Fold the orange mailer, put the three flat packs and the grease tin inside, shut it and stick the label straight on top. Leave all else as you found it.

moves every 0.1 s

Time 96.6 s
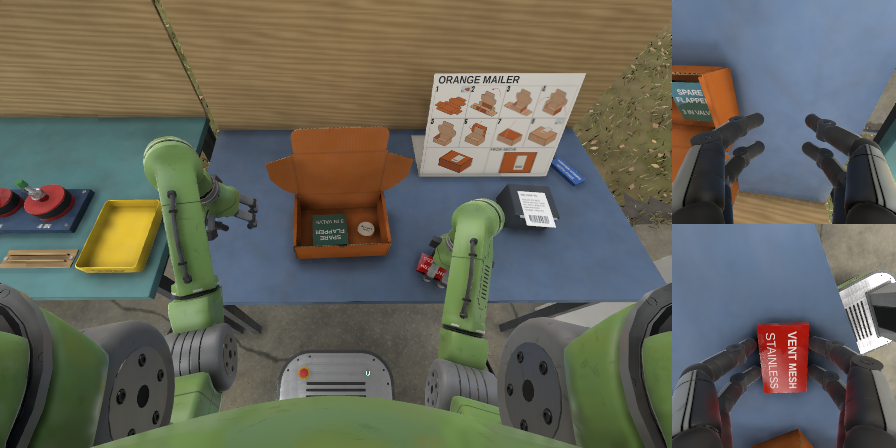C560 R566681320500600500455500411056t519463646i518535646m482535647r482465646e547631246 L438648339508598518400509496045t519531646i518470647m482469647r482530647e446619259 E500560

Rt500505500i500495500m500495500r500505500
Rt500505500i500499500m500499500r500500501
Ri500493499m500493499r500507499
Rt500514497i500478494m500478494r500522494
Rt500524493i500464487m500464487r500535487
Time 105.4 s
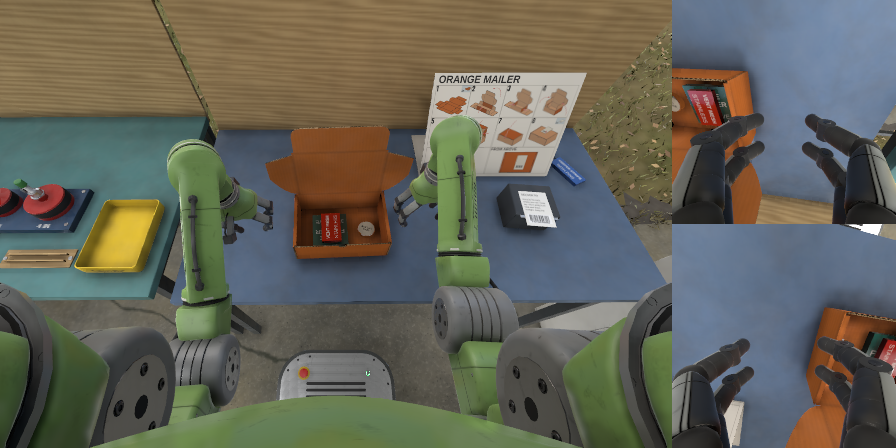C560 R554654347499600500403499476075t519455646i518545646m482545646r482455646e549610272 L450648337508598519400509496045t519531646i518470647m482469647r482530647e448619254 E500560

R551499508500495499500 L535499479501501500500
R550500510500495499500 L530500473
R549500511500494499500 L527500468501500499500
R549500512501494499500 L523500467
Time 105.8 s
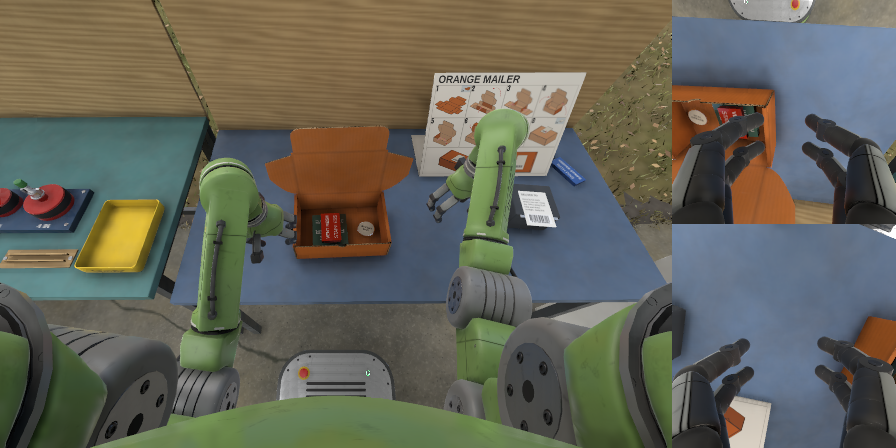C560 R576654351499600499405499468075t519455646i518545646m482545646r482455646e556610279 L464648326507597521400508497045t519531646i518470647m482469647r482530647e448619244 E500560

R550500512501495499500 L514500477
R550500512501495499500
R549501513501494499500
R546501513501495499500
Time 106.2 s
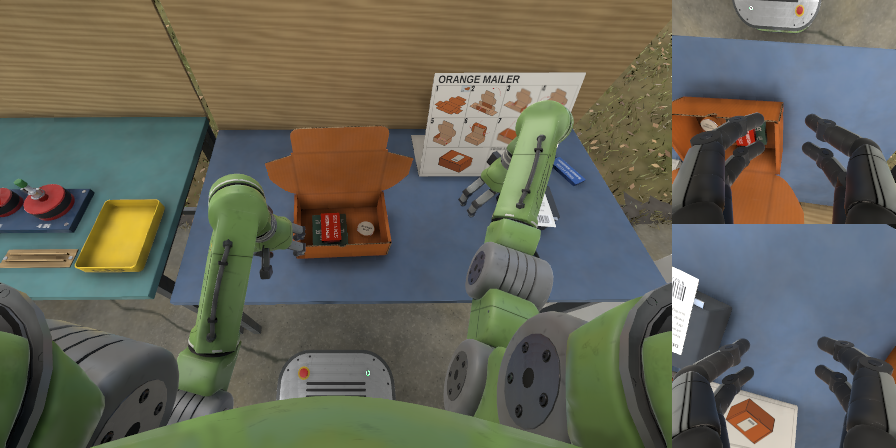C560 R597655356499600499408499461075t519455646i518545646m482545646r482455646e567608288 L467648321508597521400509497045t519531646i518470647m482469647r482530647e447618239 E500560

R529499508501497499500 L499500499
Re504498503 Le500504502
hold
hold
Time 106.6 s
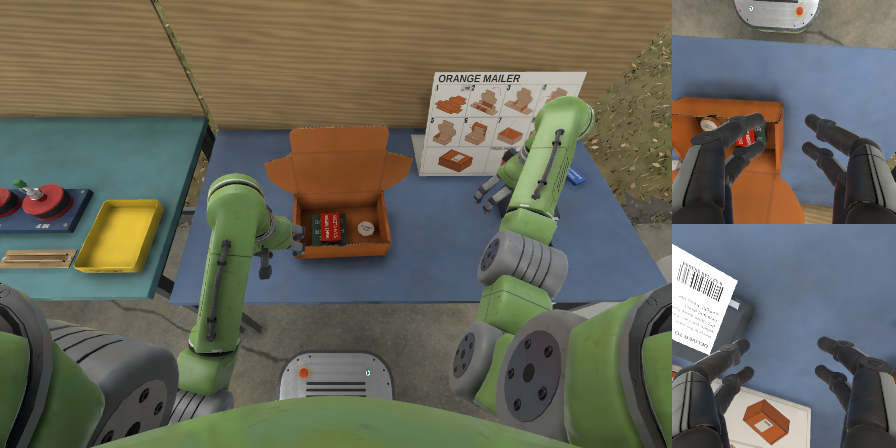C560 R605655358499600500409499458075t519455646i518545646m482545646r482455646e570606291 L467647320508597521400509497045t519531646i518470647m482469647r482530647e446619239 E500560

hold
hold
R499500500
R499500500
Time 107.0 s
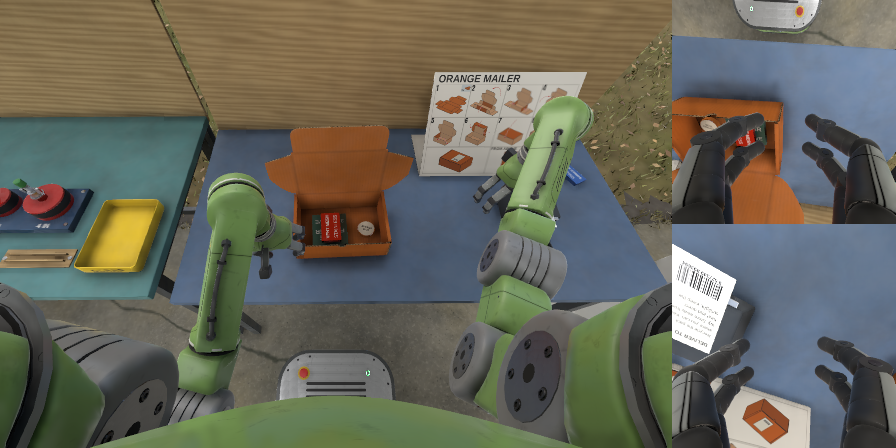C560 R605655358500600500409500458075t519455646i518545646m482545646r482455646e570606291 L467647321508597521400509497045t519531646i518470647m482469647r482530647e447619239 E500560

hold
hold
hold
B502495500
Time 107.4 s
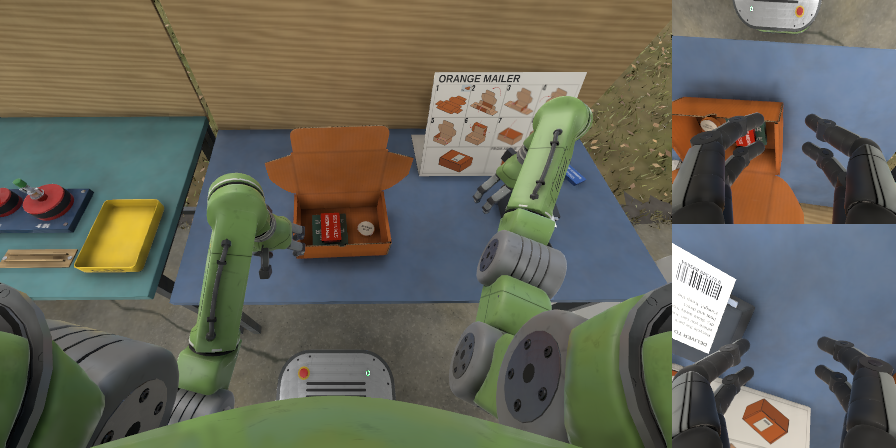C560 R605655358500600500409500458075t519455646i518545646m482545646r482455646e570607291 L467647321508597521400509497045t519531646i518470647m482469647r482530647e447619239 E500560

B505487500
B509477500
L504500501500500501500 B513468500
B516460500
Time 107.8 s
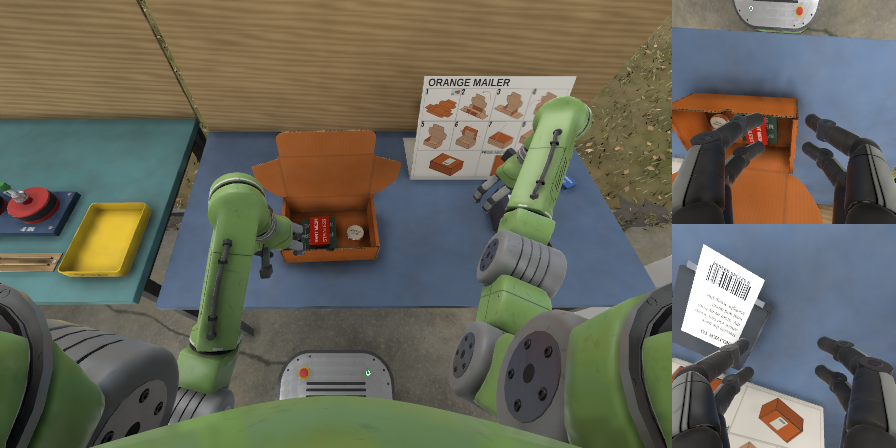C560 R605654359500600500409500458075t519455646i518545646m482545646r482455646e570607291 L468648321508597521400509497045t519531646i518470647m482469647r482530647e446619239 E500560

B519453500
L501499499 B521447500
B522443500
B523441500
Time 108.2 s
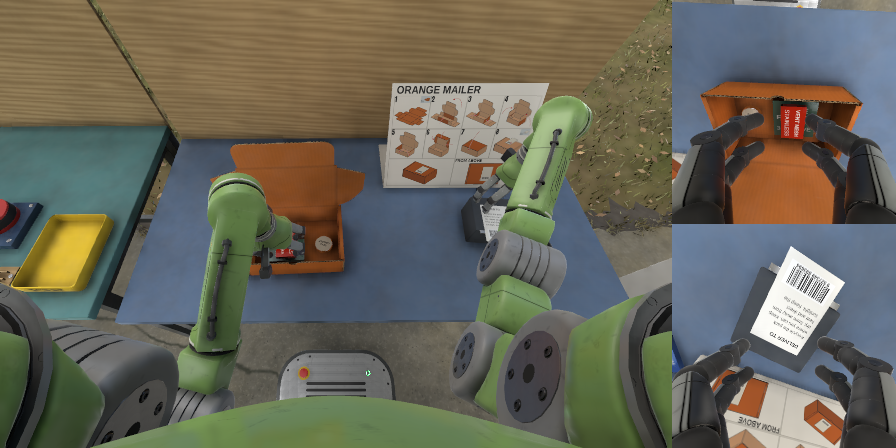C560 R605655358500600500409500458075t519455646i518545646m482545646r482455646e567607290 L467647321508597521400509497045t519531646i518470647m482469647r482530647e444619238 E500560

B524439500
B525439500
B524440500
B522444500
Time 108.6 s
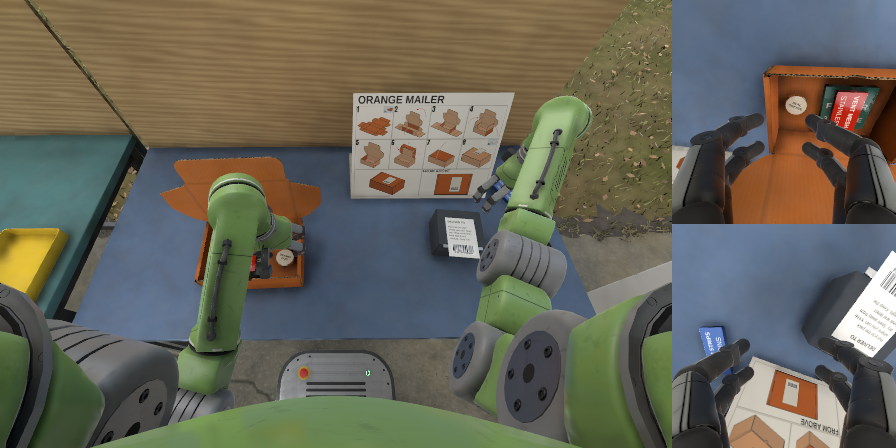C560 R604655358499600500409499458075t519455646i518545646m482545646r482455646e567607290 L467647320507598521400508497045t519531646i518470647m482469647r482530647e443619238 E500560

B520449500
B518454499
B516461500
B512470500
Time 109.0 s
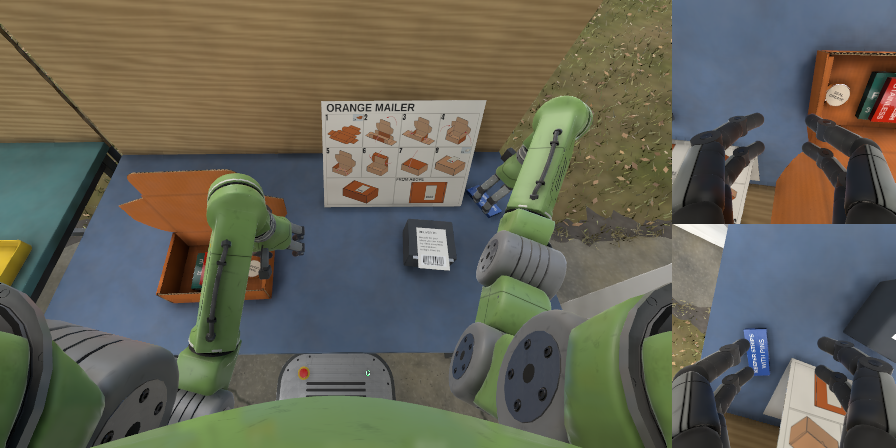C560 R604655358499600500409499458075t519455646i518545646m482545646r482455646e567607290 L466647320507598521400508497045t519531646i518470647m482469647r482530647e444619238 E500560

B508479500
B505488500
hold
hold
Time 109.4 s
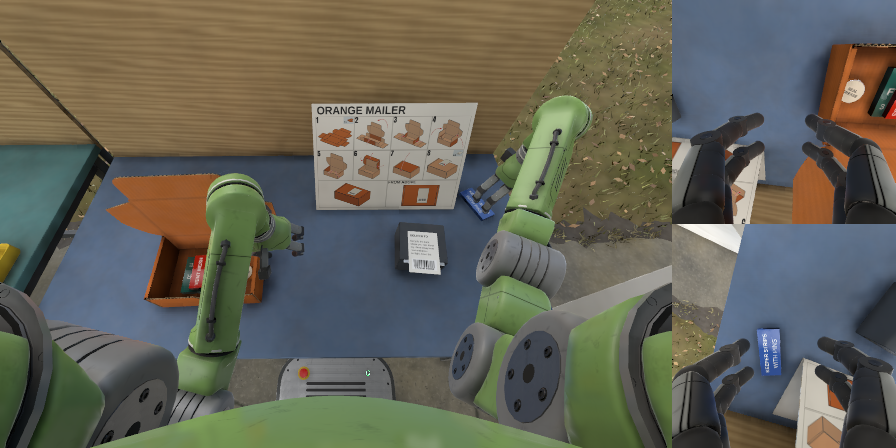C560 R604655358499600500409499458075t519455646i518545646m482545646r482455646e569607290 L466647320507598521400508497045t519531646i518470647m482469647r482530647e446619239 E500560

hold
hold
hold
R506511510t500501500i500499500m500499500r500501500
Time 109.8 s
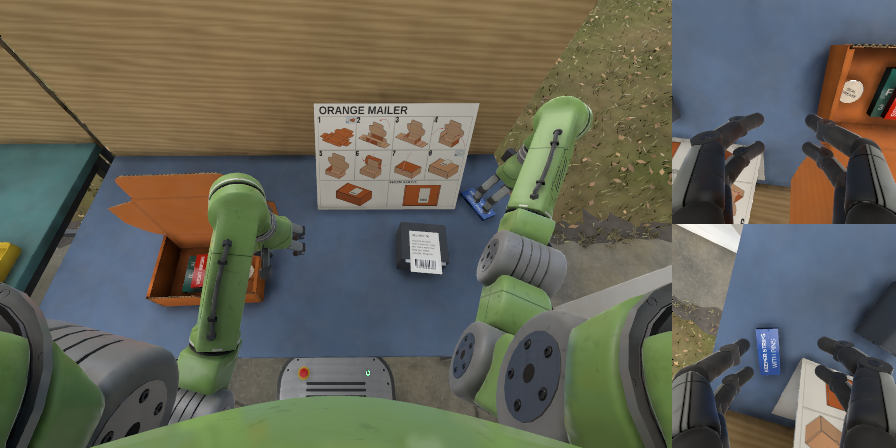C560 R605655359500600500409500458075t519455646i518545646m482545646r482455646e570607291 L467647321508597521400508497045t519531646i518470647m482469647r482530647e447619239 E500560

R511521519
R512524522
R510524519501500499500
R506523512
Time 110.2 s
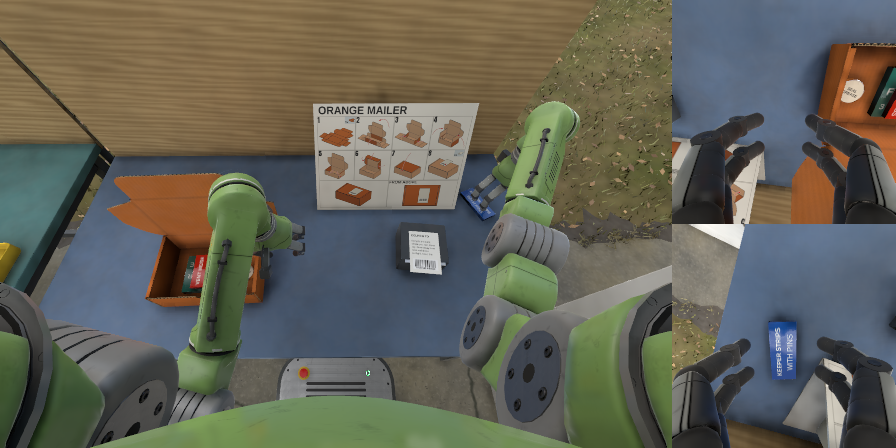C560 R610666367499600499409499458073t519456646i518545646m482544646r482456646e574606298 L467647320507597521400508497045t519531646i518470647m482469647r482530647e446619239 E500560

R502521505
R500513500
hold
hold
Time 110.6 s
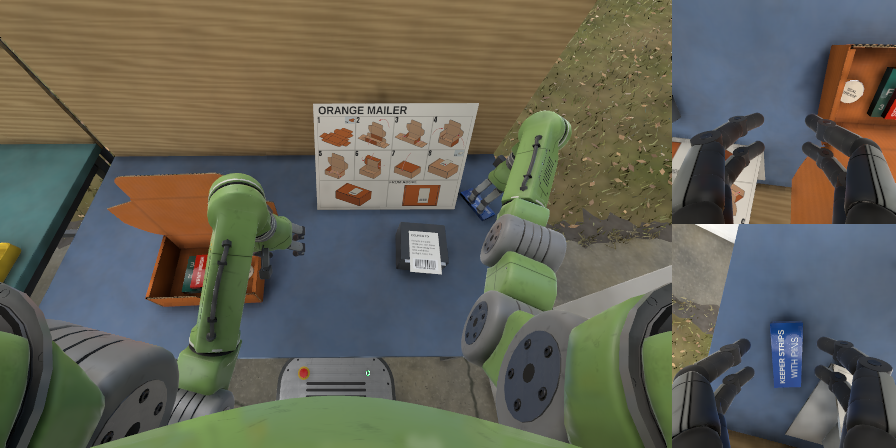C560 R610671368500600500409500458073t519456646i518545646m482544646r482456646e575608300 L467647320507597521400508497045t519531646i518470647m482469647r482530647e446619239 E500560

hold
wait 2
R499498499
hold
hold
